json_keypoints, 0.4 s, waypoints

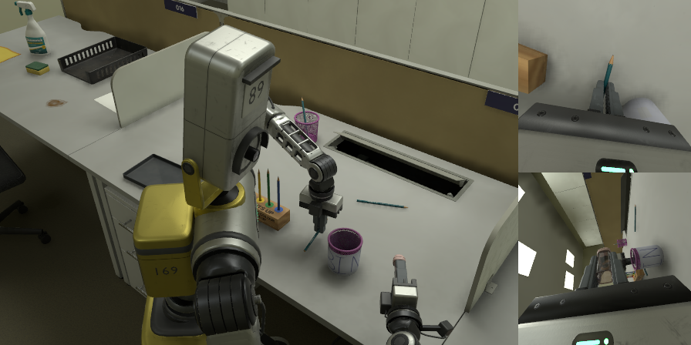R 421 -10 190, 21 98 0, 3 -1 -100, 21. L 294 305 41, 0 0 -100, 84 -55 0, 6. Base. Camera 102 -787 1053, 2 81 -59, 100 -5 -4
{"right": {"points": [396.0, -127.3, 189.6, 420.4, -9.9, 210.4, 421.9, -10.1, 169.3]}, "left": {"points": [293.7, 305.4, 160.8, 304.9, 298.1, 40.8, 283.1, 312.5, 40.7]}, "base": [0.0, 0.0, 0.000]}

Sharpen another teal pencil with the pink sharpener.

{"right": {"points": [396.1, -127.3, 189.6, 420.7, -9.9, 205.9, 421.8, -10.1, 173.7]}, "left": {"points": [302.9, 287.6, 245.8, 316.8, 286.3, 126.2, 297.5, 291.8, 125.6]}, "base": [-0.1, 0.0, 0.000]}
